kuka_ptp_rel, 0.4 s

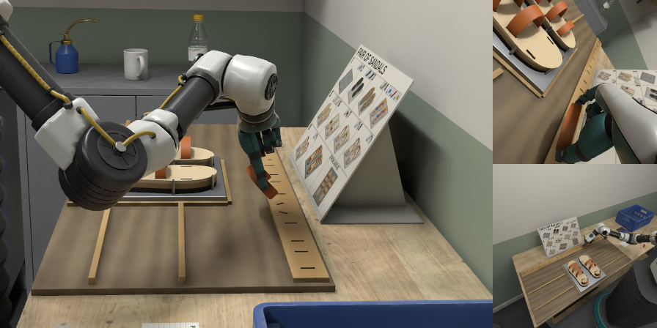R joints 9 43 106 56 -71 -36, 489 -381 88, 19 -15 -97, 73 68 4, 54, tips 15 0 125, 15 93 126, 7 45 62, -10 42 56, -22 42 51. Torso joints 444. Base. Camera -662 -1187 525, 78 56 -29, 59 -80 3

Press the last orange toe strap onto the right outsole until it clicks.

PTP_REL {A1 9.04, A2 -8.61, A3 -3.51, A4 2.70, A5 -14.96, A6 8.04}
GRIP(38.8)
